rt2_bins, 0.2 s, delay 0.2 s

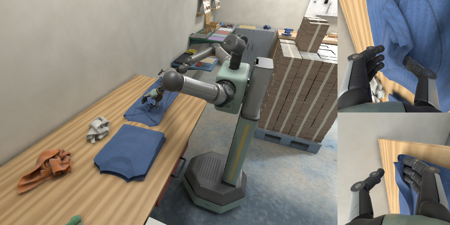R 682 -271 912, 88 1 -48, -48 -3 -88, 43, tips 0 -31 145, 23 30 147, 0 30 147, -23 30 147. L 563 214 917, 61 0 -79, -79 4 -61, 43, tips 0 31 145, 23 -29 147, 0 -30 147, -23 -30 147. Base. Camera -4 1257 1635, 30 -78 -55, -92 -38 3

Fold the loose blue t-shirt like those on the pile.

0 124 127 130 126 151 129 160 128 127 128 128 130 128 128 130 128 128 129 128 129 127 130 129 145 128 164 128 129 128 128 127 128 128 127 128 128 127 128 128 128 128
